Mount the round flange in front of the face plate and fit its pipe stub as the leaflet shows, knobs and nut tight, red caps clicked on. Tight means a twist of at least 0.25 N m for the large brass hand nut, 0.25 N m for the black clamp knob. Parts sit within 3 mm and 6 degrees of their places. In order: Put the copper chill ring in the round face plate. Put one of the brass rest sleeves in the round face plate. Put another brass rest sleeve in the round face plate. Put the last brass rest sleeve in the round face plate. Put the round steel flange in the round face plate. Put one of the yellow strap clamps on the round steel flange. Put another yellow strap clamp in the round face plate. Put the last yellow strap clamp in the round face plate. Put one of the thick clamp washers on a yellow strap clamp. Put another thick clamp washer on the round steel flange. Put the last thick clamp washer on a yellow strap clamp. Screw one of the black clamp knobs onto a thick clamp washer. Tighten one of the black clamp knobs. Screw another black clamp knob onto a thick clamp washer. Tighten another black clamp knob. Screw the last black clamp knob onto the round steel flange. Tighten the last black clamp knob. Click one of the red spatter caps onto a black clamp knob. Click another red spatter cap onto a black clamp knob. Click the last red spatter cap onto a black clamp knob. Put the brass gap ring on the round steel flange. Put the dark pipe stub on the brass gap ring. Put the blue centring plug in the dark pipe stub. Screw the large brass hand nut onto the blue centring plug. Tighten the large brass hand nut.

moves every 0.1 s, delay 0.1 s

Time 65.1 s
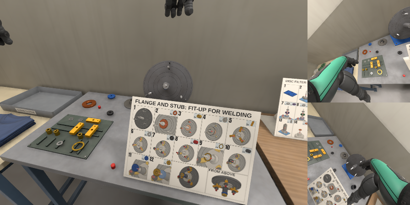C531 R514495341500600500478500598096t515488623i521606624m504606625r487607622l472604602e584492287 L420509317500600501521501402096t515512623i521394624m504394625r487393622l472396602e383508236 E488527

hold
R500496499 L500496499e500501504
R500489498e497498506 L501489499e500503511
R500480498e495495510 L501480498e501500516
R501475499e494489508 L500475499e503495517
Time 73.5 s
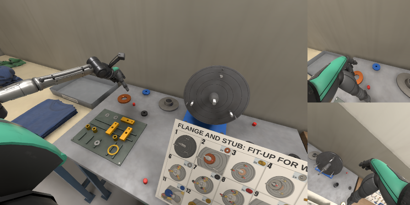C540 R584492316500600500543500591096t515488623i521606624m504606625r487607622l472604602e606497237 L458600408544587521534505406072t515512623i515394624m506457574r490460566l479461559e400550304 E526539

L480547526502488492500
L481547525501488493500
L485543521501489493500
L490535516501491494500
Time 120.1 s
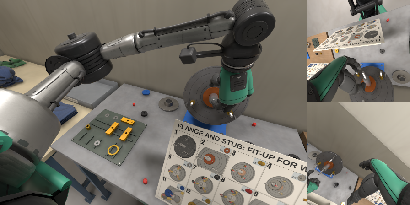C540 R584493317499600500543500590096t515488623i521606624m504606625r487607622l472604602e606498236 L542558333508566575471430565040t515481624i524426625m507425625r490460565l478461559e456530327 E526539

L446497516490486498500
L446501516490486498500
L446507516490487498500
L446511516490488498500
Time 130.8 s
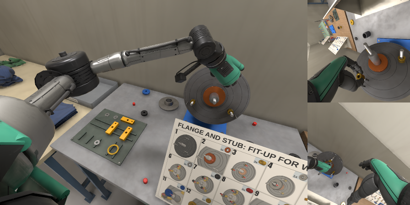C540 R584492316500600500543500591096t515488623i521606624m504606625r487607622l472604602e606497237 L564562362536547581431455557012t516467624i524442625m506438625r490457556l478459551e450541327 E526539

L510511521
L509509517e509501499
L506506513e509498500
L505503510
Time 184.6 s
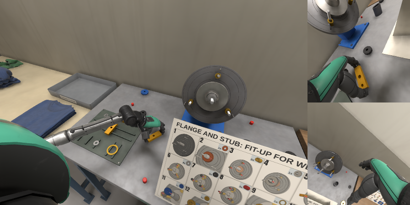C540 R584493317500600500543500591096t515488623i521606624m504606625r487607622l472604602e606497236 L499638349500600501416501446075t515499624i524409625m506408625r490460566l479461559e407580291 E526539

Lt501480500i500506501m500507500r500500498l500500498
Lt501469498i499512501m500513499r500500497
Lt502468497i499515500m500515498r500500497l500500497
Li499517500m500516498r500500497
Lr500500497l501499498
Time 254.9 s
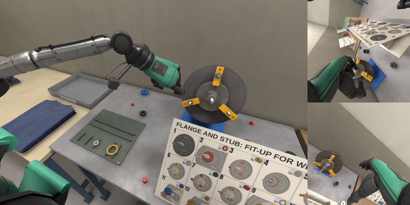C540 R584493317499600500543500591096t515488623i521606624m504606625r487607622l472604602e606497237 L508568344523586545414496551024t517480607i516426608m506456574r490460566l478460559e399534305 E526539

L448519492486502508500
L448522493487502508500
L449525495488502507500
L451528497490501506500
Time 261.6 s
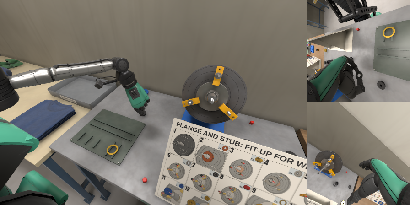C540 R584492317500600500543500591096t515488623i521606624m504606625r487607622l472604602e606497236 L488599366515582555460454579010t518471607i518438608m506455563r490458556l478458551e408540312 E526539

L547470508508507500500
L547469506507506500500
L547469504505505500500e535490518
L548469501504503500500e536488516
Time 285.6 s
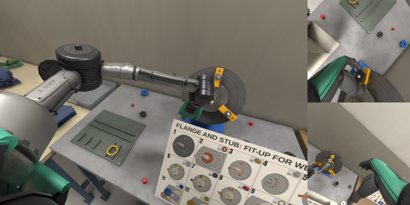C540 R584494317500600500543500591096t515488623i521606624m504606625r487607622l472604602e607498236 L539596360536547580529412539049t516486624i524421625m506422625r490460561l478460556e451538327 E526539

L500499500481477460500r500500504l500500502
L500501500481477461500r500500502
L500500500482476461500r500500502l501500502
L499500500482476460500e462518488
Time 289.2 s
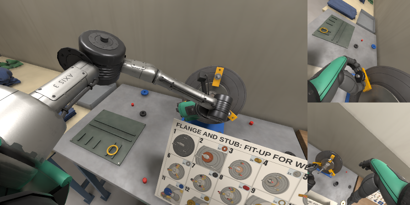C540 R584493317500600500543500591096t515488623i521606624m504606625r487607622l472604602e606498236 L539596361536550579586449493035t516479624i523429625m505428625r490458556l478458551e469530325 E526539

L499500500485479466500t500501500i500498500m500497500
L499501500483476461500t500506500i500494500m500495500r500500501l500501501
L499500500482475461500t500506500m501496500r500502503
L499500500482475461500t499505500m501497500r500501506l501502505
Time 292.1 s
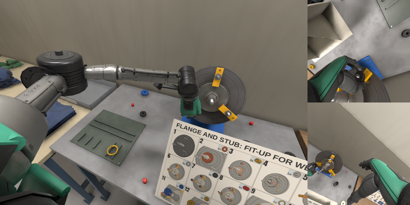C540 R584493317500600500543500591096t515488623i521606624m504606625r487607622l472604602e606498236 L539596361537549579519413545031t517476624i524432625m507429625r490460560l479460555e450536327 E526539

L502500499518525540500e544481497
L502501499517525540500i498510497r500499498l500499498
L502501499517524540500
L501501498517523537500
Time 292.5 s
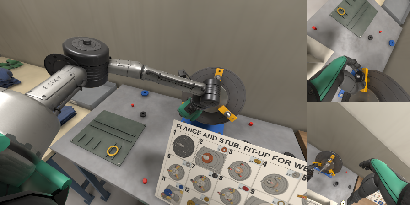C540 R584494317500600500543500590096t515488623i521606624m504606625r487607622l472604602e607498236 L539596361537549579574433507031t517476624i524432625m507429625r490459557l479460552e467531325 E526539

L501501499511515524500t498476493r500499499l500499499
hold
L500502499500501502500
Lt498476493i499510498r499498499
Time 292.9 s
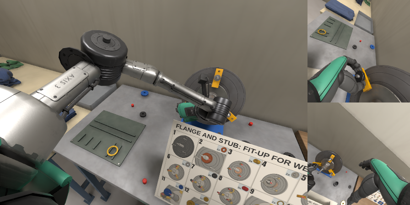C540 R584494317500600500543500590096t515488623i521606624m504606625r487607622l472604602e607498236 L539596361536549579589457485031t517476624i524432625m507429625r490458556l478459551e471529324 E526539

hold
Lt498482495i499507498m499509497r500499500
L500502499499499499500t499494499i499502499m500503499r500501500
L500502499499498498500t500501500i500499500m500499500
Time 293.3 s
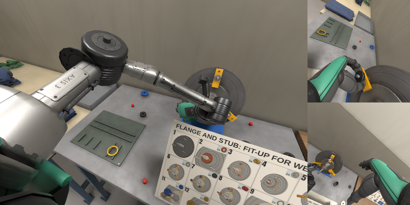C540 R584494317500600500543500591096t515488623i521606624m504606625r487607622l472604602e607498236 L539596361536550579589457486032t517477624i524432625m506429625r490457556l478458551e471529324 E526539

L500502499497496493500t500501500i500499500m500499500r500501500
L500501499493492486500t500501500i500498500m500498500
L500501499488484474500t500501500i500498500m500498500
L500501500483477463500t500505500i500494500m500495500r500500502l500501501
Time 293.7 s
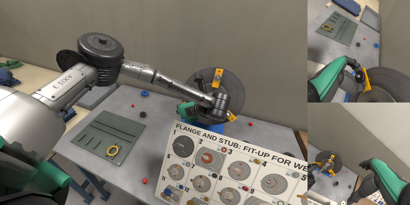C540 R584494317499600500543500591096t515488623i521606624m504606625r487607622l472604602e607498236 L539597361536550579579439502037t517480624i524429625m507426625r490458556l478458551e467531325 E526539

L499501500481473458500t499507500i499492501m500495500r500503503
L498500500480473457500t499505500r500501505l501502505e455514504
L499500500480473456500t499502500i500497500l501501504
L500500500480473456500r500500503
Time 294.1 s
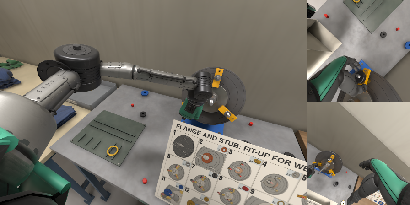C540 R584494317500600500543500591096t515488623i521606624m504606625r487607622l472604602e607498236 L539597361536550579522413544049t516486624i524421625m507422625r490459561l479461555e449537327 E526539

L500500500480473456500r500500502l500500502
L499500499480473456500r500500502
L499500499481473456500r500500502l500500502e456521487
L500500499481473456500r500500502
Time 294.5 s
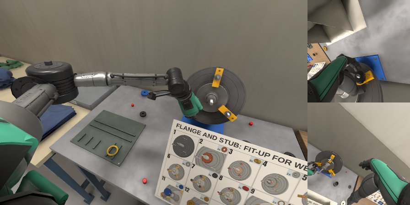C540 R584494317499600500543500590096t515488623i521606624m504606625r487607622l472604602e607498236 L539596361535550579451438561050t516486624i524421625m507421625r490460564l478461557e431547323 E526539

L501501499481473456500r500500502l500500502
L501500499481473456500r500500502
L501500498482475459500
L500500498484477462500l501500501e487553468
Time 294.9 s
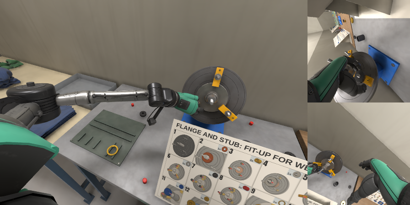C540 R584493317500600500543500591096t515488623i521606624m504606625r487607622l472604602e606498236 L539596361535550579409498542050t516486624i524421625m507421625r490460566l478461559e420561314 E526539

L500500499489483472500
L500500499495492485500e498523484
hold
hold
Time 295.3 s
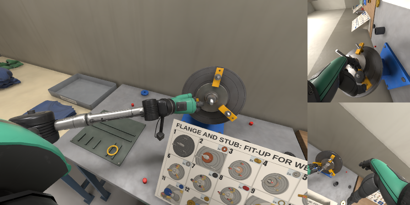C540 R584494317500600500543500591096t515488623i521606624m504606625r487607622l472604602e607498236 L539597361536549579407526526050t516486624i524421625m507421625r490460566l479461560e418572307 E526539

hold
hold
L500500500500500501500t499497500i500503500m500503500
L500499499501501502500t499491500i500508500m500509500
L500499500504504507500t500488500i500512500m500511500
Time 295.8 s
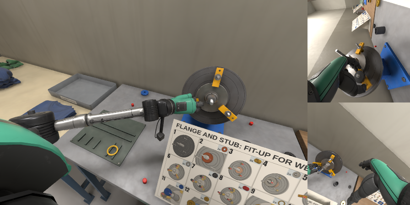C540 R584494317500600500543500590096t515488623i521606624m504606625r487607622l472604602e607498236 L539597361536549579407525527046t515484624i524423625m507423625r490460566l479461560e418572308 E526539

L500500499506508513500t500496500i499501500m500502500l500500499
L499500501510514523500t501490498i499502499m500504498r500500498l500500498e504461523
L499501501513520532500t501480494i499506498m500508496r500500497l500500497e510457524
L499500501516524537500t501477493i499510498m499512496r500500497
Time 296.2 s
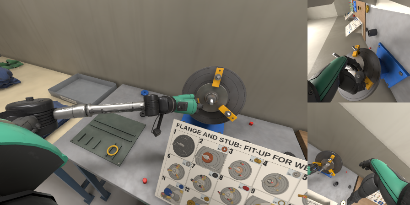C540 R584494317500600500543500590096t515488623i521606624m504606625r487607622l472604602e607498236 L539596361536548580409498542034t516477624i523429625m506428625r490460565l479461558e420558316 E526539

L500499500518526541500t500479494r500500497l501500497
L500499500519527543500t500478494i499511498m500515496r500500497
L500499500519528544500t499478494r500500497l501499498
L501500500518528545500r500500497l500500498
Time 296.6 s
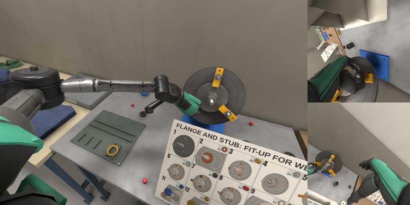C540 R584494317500600500543500590096t515488623i521606624m504606625r487607622l472604602e607498236 L539596361536548580448439560032t516475624i524430625m506428626r490460561l479460555e432543324 E526539

L501500500519527545500
L501500499519527544500r500499497l500500498
L501500500519527544500e549479503
L501500500519527544500
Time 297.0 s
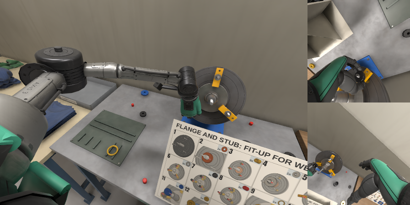C540 R584494317500600500543500590096t515488623i521606624m504606625r487607622l472604602e606498236 L539596361537549579519413545032t516476624i524431625m506429626r491459558l479460553e451534327 E526539

L501500499519527544500r499499499l500499499
L501500499519527544500
L501501499519527544500e544488490
L501501499515520533500t499477493m499514494r500498499l500499499
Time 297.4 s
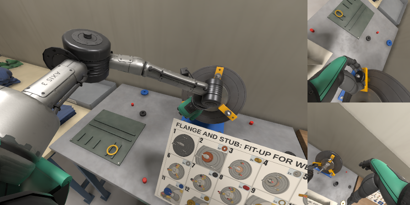C540 R584493317500600500542500591096t515488623i521606624m504606625r487607622l472604602e606497236 L539595361537549579578438502032t516476624i524431625m506429626r490458557l478459551e468527324 E526539

L500501499507509516500
L500501499502502505500t499480495i499507498m500512495
Lt498483496i499506499m500510496
Lt498481495i499507498m500511495
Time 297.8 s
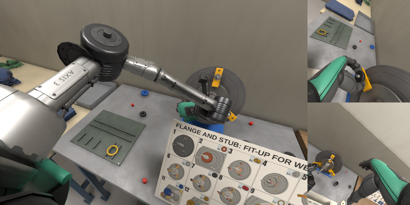C540 R584494317500600500543500590096t515488623i521606624m504606625r487607622l472604602e606498236 L539596361536550579590458485032t516477624i524431625m506429626r490457556l478458551e473526323 E526539

L500501499499499499500t499491498i500503499m500505498
L500501499499499498500t501500500i501500500m499500500
L500501499497497495500t500501500i500499500m500499500
L500501499495494490500t500501500i500498500m500498500
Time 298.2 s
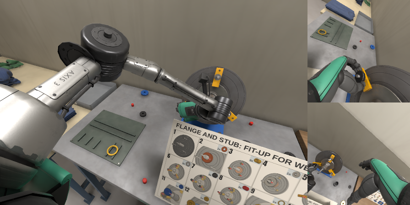C540 R584494317500600500543500590096t515488623i521606624m504606625r487607622l472604602e606498236 L539596361536549579589456486034t516479624i524431625m506428626r490457556l478458551e472527324 E526539

L500501500490486479500t500501500i499498500m500498500
L500501500484478466500t500502500i499497500m500497500
L499500501481473457500t500506500i500493501m500494500r500501502l500501501e459511508
L498500501480472454500t500507500r500502506l501502505
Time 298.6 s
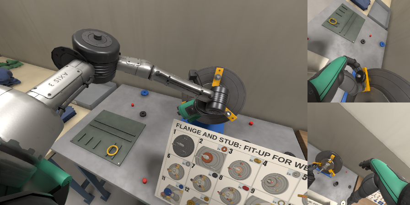C540 R584494317499600500543500591096t515488623i521606624m504606625r487607622l472604602e606498236 L539596361536550579567427516040t515481624i523427625m506425626r490457556l478458551e461530326 E526539

L499499500479471454500t500504500i500496500r500501504l500501504
L499499500479471454500t500501500m500500499r500503504l501501506
L500500500479472454500t500499500r500502504
L500500500480472454500l501501503e452522491
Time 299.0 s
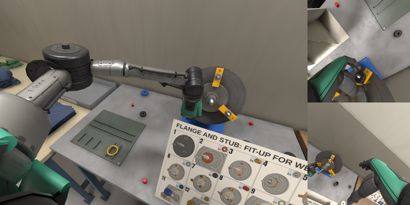C540 R584494317500600500543500591096t515488623i521606624m504606625r487607622l472604602e607498236 L539596361535550579496416554050t515486624i524422625m506421625r490460562l479460557e441539326 E526539

L500500499480472454500r500500502l500500502
L500500499480472454500r500500502l500500501
L500500499485479465500
L500499499493490482500r500499501
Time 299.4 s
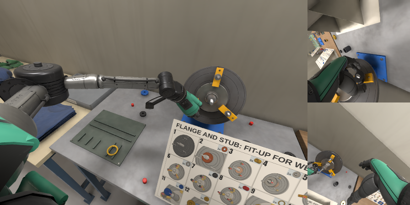C540 R584494317500600500543500591096t515488623i521606624m504606625r487607622l472604602e607498236 L539597361535550579430458558049t515485624i524422625m506421625r490461565l479461559e425549321 E526539

hold
hold
hold
hold
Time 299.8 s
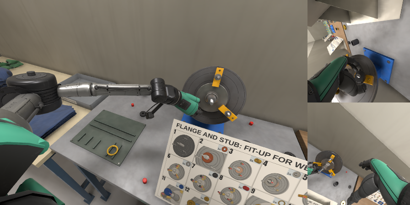C540 R584494317500600500543500590096t515488623i521606624m504606625r487607622l472604602e606498236 L539596361536549579424466555049t515485624i524422625m506421625r490460566l479461559e424550320 E526539

hold
L499500500
hold
hold
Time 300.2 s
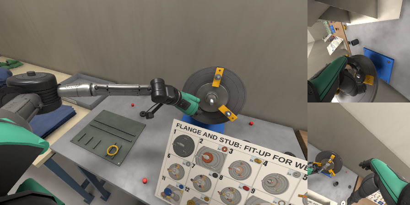C540 R584494317500600500543500591096t515488623i521606624m504606625r487607622l472604602e607498236 L539597361536549579424466555049t515485624i524422625m506421625r490460566l479461559e424550320 E526539

L500500500t500499500
L500500500500501501500t500494500i500506500m500506500
L500500500501502502500t500488500i500512500m500511500
L500499500503504507500t500495500i500505500m500505500
L500500500506508514500t500494499m500501499r500500499l500500499
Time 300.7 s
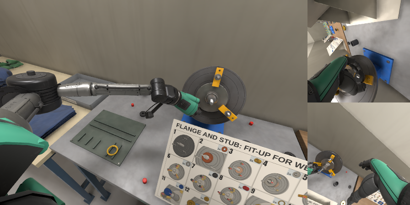C540 R584494317500600500543500591096t515488623i521606624m504606625r487607622l472604602e606498236 L539597361537549579426464557035t515479625i524430625m506428625r490460566l479461559e425549321 E526539

L500500501512517527500t501486497i499503499m500505498r500500497l500500498
L500500500517524538500t501477493i499509497m500510496l501500497
L501498500520528544500i499509498m500511497r500500497
L502499499520529546500t499477493i499511497m500513496r500500497l501499498e549473511
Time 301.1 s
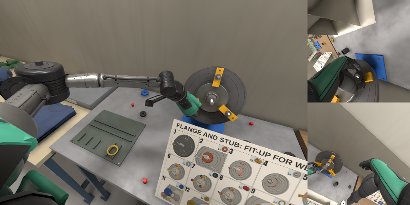C540 R584494317500600500543500591096t515488623i521606624m504606625r487607622l472604602e607498236 L539597361537549579465428560031t517475624i523431625m506428624r490460563l479461557e437541325 E526539

L502499498520529547500r500500497l500500498
L502500498521529547500i499510498r500500497l500500498
L502500498520528546500i499509498r500500497l500500498
L502500498520528546500e550482494
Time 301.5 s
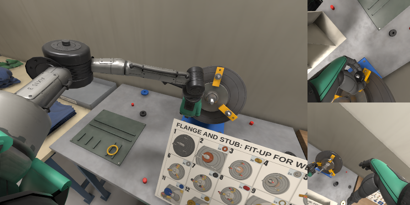C540 R584493317500600500543500591096t515488623i521606624m504606625r487607622l472604602e606498236 L539596361537549579532413539031t518476624i523432624m506429625r490460560l479460555e452533327 E526539

L502501498520529546500t497476493r500499498l500499498
L501501498519527544500
L501502498512517528500
L500502498505506511500t496476493m500511496r499499499l500499499
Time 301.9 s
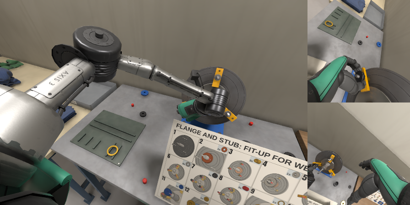C540 R584494317500600500543500590096t515488623i521606624m504606625r487607622l472604602e606498236 L539596361537550579588454488031t518476624i523432625m506429625r491459557l479459552e472527324 E526539

L500502498
hold
Lt497482495i499507498m500509497r500499499
Lt499494499i500502500m500503499r500499500
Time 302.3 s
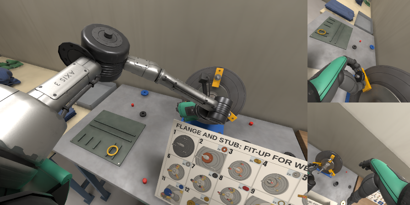C540 R584494317500600500543500591096t515488623i521606624m504606625r487607622l472604602e607498236 L539596361536549579589457486031t517476624i523432625m506429625r490458556l478458551e473526323 E526539

L500502498498499498500t501500500i500499500m500499500r500501500
L500502498496496493500t500501500i500499500m500499500
L500502499493491486500t500501500i500498500m500498500
L499502499488483473500t499502500i500498500m500498500
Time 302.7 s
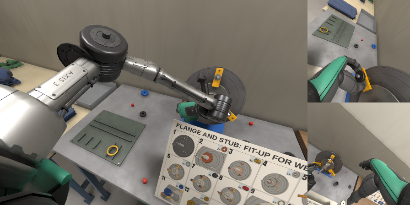C540 R584494317500600500543500591096t515488623i521606624m504606625r487607622l472604602e606498236 L539596361536550579585448494036t518479624i524429625m506427625r490459556l478458551e470528324 E526539

L499501500482476462500t499505500i500494500m500495500r500500502l500501501e465508508
L498501501480472456500t498507500i500492500m500495500r500500504
L499500501479471454500i500494500l501502505
L499500500479472454500t498502500r500501506l500500504
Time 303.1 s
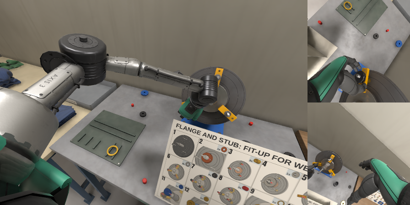C540 R584494317500600500543500591096t515488623i521606624m504606625r487607622l472604602e607498236 L539597361536550579537415537049t516486624i524422625m506422625r490459560l478460553e454533327 E526539

L499500499480472454500l500501503
L499500499480471454500t499499500r500500504l500500502e448523493
L500500500479471454500r500500502
L500500500479472453500l501500502
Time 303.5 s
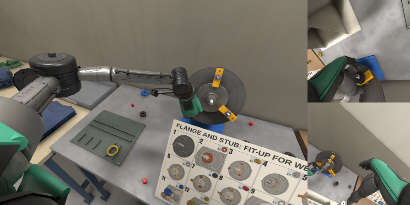C540 R584494317499600500543500591096t515488623i521606624m504606625r487607622l472604602e607498236 L539597361535550579461431561049t515486624i524421625m506422625r490460565l478460557e434542325 E526539

L500500499481474456500r500500501
L499500499488484472500
L500499499496494489500l500500501
hold
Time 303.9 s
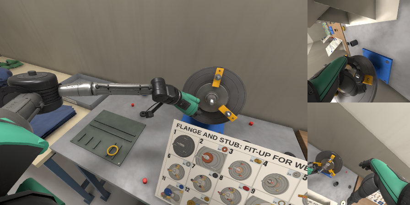C540 R584494317500600500543500591096t515488623i521606624m504606625r487607622l472604602e607498236 L539597361536550579424466556049t515485624i524421625m506422625r490460566l479461559e424550320 E526539

hold
hold
hold
Lt500494500i500505501m500505500
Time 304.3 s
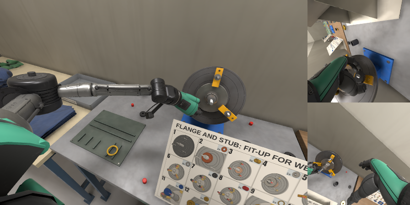C540 R584494317500600500543500591096t515488623i521606624m504606625r487607622l472604602e606498236 L539597361536549579424466556049t515485624i524421625m506422625r490460566l479461559e424550320 E526539

L500500500501501502500t500489500i500511501m500511500
L500500500503504507500t500489500i500512500m500511500
L500500500506509514500t500494499i499502499m500502499r500500499e510486507
L500499501512517526500t501486496i499502498m500505497r500500497l500500498
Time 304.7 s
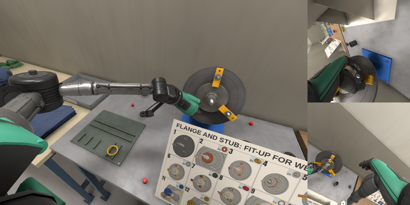C540 R584494317500600500543500590096t515488623i521606624m504606625r487607622l472604602e607498236 L539597361536549579429459558034t515478625i524431626m506429626r490460566l479461559e425549321 E526539

L500499501517524538500t501477493i499507498m500509496
L501499500520528544500t500478493i499509498m500511496r500500497l501500497
L501499499520529546500t500477493i499511498m500514496r500500497
L501500499520529547500r500500497l501499498e551475506
